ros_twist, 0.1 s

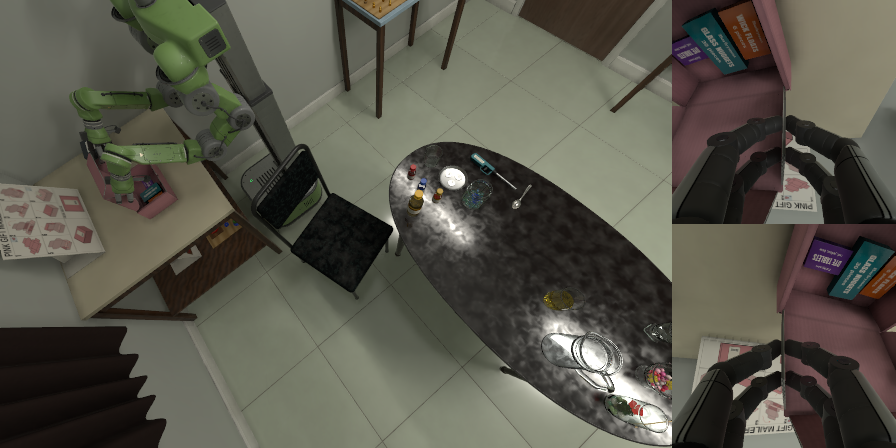R 571 -120 183, 58 21 -79, -32 95 2, 0, tips 18 -7 146, 18 6 146, -18 6 146, -18 -7 146. L 567 124 184, 58 -19 -79, 28 96 -2, 0, tips 19 6 146, 18 -7 145, -18 -7 146, -18 6 146. Base. Camera 97 1104 1092, -12 -34 -93, -78 61 -13

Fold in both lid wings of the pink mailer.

right_twist: {linear: {x: -0.041, y: 0.033, z: -0.023}, angular: {x: 0.01, y: -0.29, z: -0.94}}
right_gripper: {position: 0.000}
right_thumb: {thumb_x: 0.000, thumb_y: 0.000, thumb_z: 0.000}
right_index: {index_x: 0.000, index_y: 0.000, index_z: 0.000}
right_middle: {middle_x: 0.000, middle_y: 0.000, middle_z: 0.000}
right_ring: {ring_x: 0.000, ring_y: 0.000, ring_z: 0.000}
left_twist: {linear: {x: -0.052, y: -0.042, z: -0.013}, angular: {x: 0.05, y: -0.30, z: 0.95}}
left_gripper: {position: 0.000}
left_thumb: {thumb_x: 0.000, thumb_y: 0.000, thumb_z: 0.000}
left_index: {index_x: 0.000, index_y: 0.000, index_z: 0.000}
left_middle: {middle_x: 0.000, middle_y: 0.000, middle_z: 0.000}
left_ring: {ring_x: 0.000, ring_y: 0.000, ring_z: 0.000}
cmd_vel: {linear: {x: 0.000, y: 0.000}, angular: {z: 0.00}}
